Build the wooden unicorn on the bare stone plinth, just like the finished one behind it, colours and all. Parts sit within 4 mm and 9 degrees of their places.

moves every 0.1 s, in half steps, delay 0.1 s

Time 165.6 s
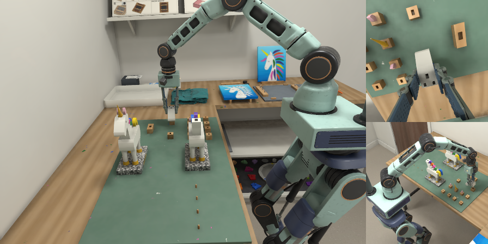C524 R480602531499600506400499501033e547489495

R515442448
R517442438497500499500
R520444427
R523444419
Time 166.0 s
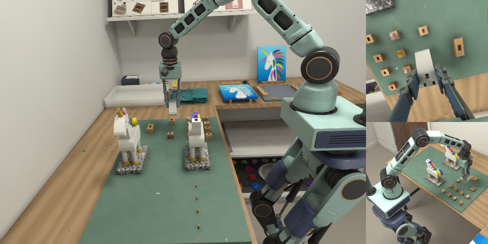C524 R484590517499600505400499501033e554477487

R524446416497500499500
R524450414
R525452412
R527452411497500499500
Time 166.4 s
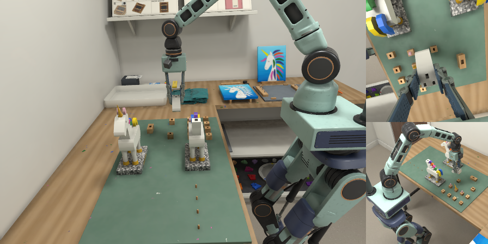C524 R488580500499600505400499501033e563468476

R526450409
R524452410496500500500
R524452410
R525452412
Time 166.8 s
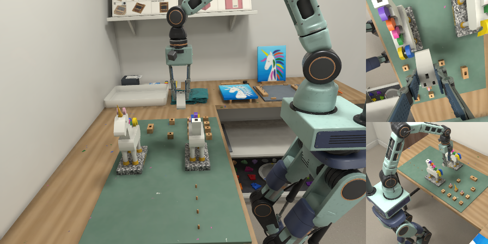C524 R495568478499600503400499501033e573461468

R525452412497500497500
R525456412
R524462414
R522468417
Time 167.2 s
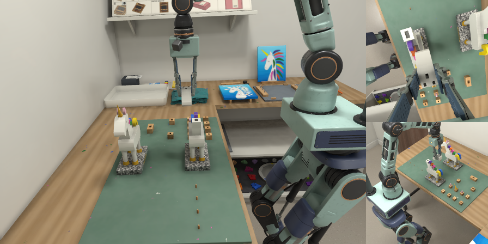C524 R500559459500600502400500501033e581457461

R520478427497500499500
R519490437
R515500448
R512510453498500501500
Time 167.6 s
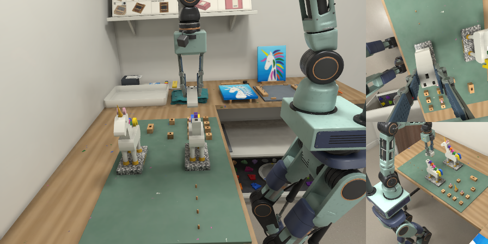C524 R503557447500600501400500501033e584456458

R509520462
R509530473
R506540481
R502542489
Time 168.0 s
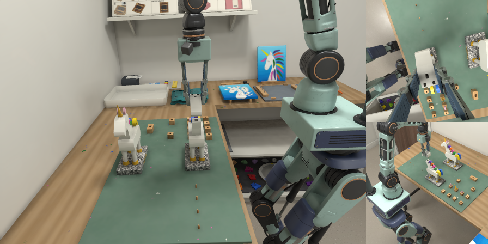C524 R505564441500600500400500501033e583457457

R500536496
R501524497
R502510499
R500502500
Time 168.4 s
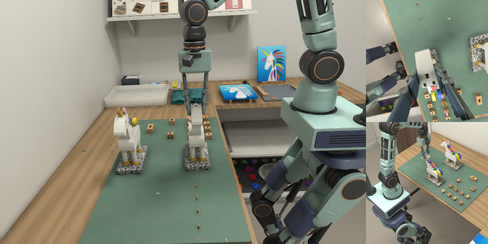C524 R505569440500600500400500501033e580457457

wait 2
R500500500
R500504500
R500508500
R500510500
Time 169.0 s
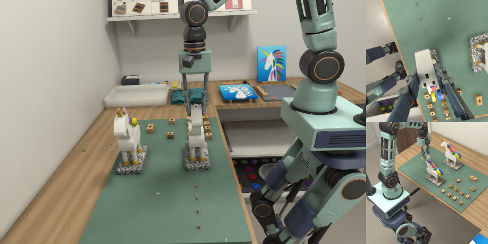C524 R505570440500600500400500501033e580457457

R500510500
R500510500
R500510500
R500510500
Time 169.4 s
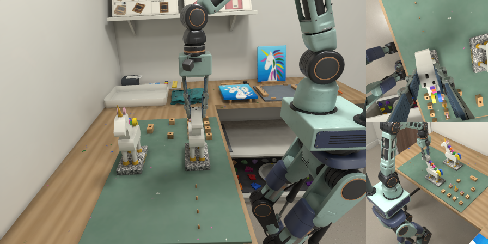C524 R505573440500600500400500501033e579458457

R500510500
R500510500
R500510500
hold
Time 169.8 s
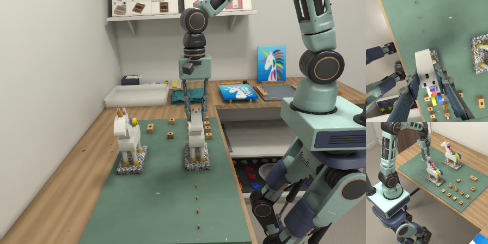C524 R505575440500600500400500501033e577458457

hold
R501500502500500500510
hold
hold
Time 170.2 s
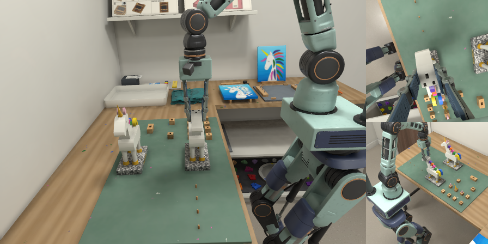C524 R505575440500600500400500501043e577458457

hold
hold
R500488500
R500472500
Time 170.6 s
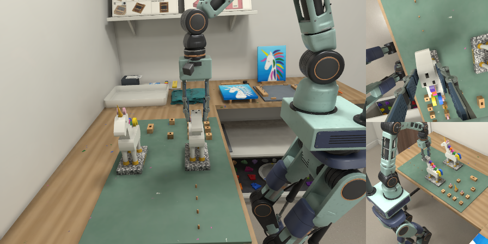C524 R505573440500600500400500501043e578458457

R498460507
R499454515
R497460527
R498472535
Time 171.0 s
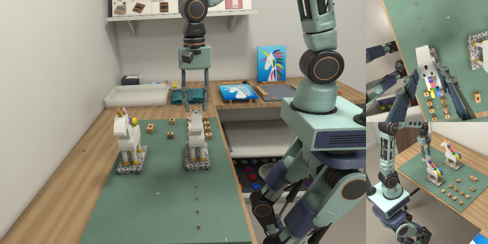C524 R505565443500600500400500501043e583457457

R497488544
R495500551
R494514560
R494524569
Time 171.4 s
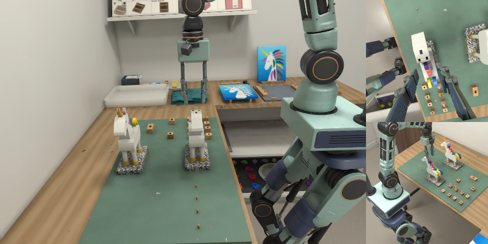C524 R504564454500600500400500501043e583457460

R494534577
R493544584
R494552588500498500500
R494558592
